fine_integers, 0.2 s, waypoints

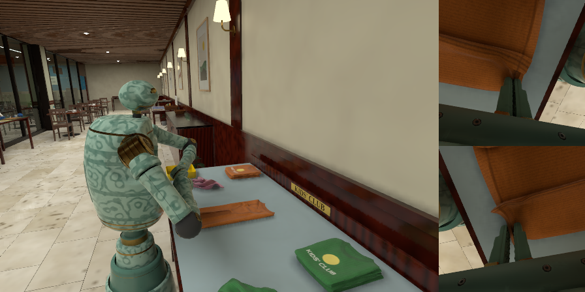R 239 -81 17, 0 0 -100, 100 1 0, 8. L 238 76 16, 0 0 -100, -100 0 0, 2. Base. Camera 125 -1171 659, 25 94 -23, 97 -26 -3
23891,-8061,1729,-22152,-22276,-78,849,23776,7561,1640,22218,-22171,21,194,0,0,0

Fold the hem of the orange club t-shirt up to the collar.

24144,-8122,1489,-22184,-22274,-51,592,24130,7625,1458,22264,-22176,33,0,20,15,-5
